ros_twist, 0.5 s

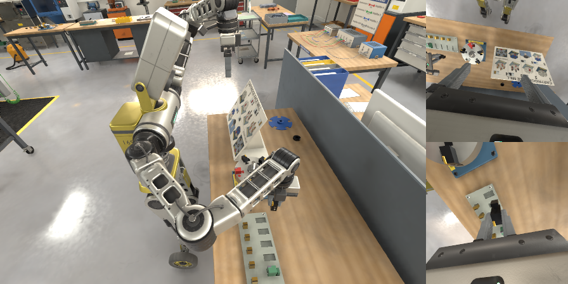R 477 -275 1061, 0 0 -100, 100 -8 0, 20. L 330 90 1393, 0 0 -100, 0 100 0, 110. Base. Camera 325 -647 1688, -8 74 -67, 100 4 -7

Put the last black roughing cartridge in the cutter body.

right_twist: {linear: {x: 0.019, y: 0.256, z: -0.001}, angular: {x: 0.00, y: 0.00, z: 1.68}}
right_gripper: {position: 0.000}
left_twist: {linear: {x: 0.000, y: 0.000, z: 0.000}, angular: {x: 0.00, y: 0.00, z: 0.00}}
left_gripper: {position: 0.110}
cmd_vel: {linear: {x: 0.000, y: 0.000}, angular: {z: 0.000}}
